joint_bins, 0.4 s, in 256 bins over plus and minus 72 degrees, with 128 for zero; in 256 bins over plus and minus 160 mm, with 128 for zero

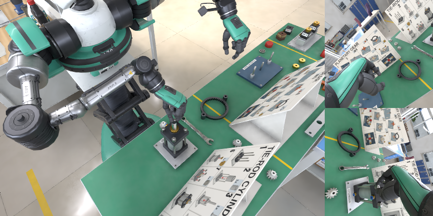R joints 92 26 -87 118 44 -82 44, 459 30 149, 24 -28 -93, 74 67 0, 0, tips 9 37 123, 17 57 124, 6 45 63, -10 41 56, -22 42 51. L joints 90 102 -72 129 83 -63 25, 423 363 219, 1 0 -100, -100 10 -1, 11, tips 15 -28 124, 15 -65 125, 6 -43 74, -10 -40 66, -22 -39 59. Torso joints 235. Base. Camera 756 -223 733, -50 34 -80, 65 76 -8

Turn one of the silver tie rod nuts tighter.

128 129 129 129 129 128 127 0 115 89 154 120 165 154 128 128 128 128 127 128 128 128 128 128 128 128 129 128 128 128 28 128 128 128 128 128 128 128 128 128 128 128 128 128 128 128 128 128 128 128
